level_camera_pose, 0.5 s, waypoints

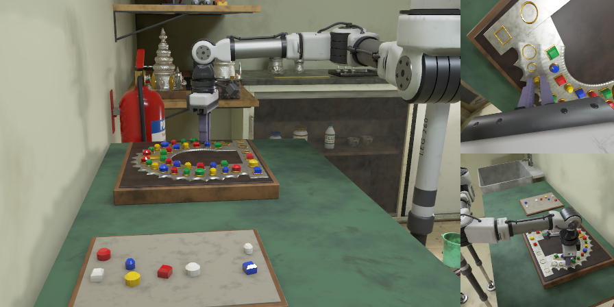R -67 305 1217, 0 100 0, -24 0 -97, 13. Base. Camera 364, 0 28 96, 100 -1 0
R483576554500600500476500403013 B500500500

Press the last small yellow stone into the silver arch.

R483579554500600500476500403000
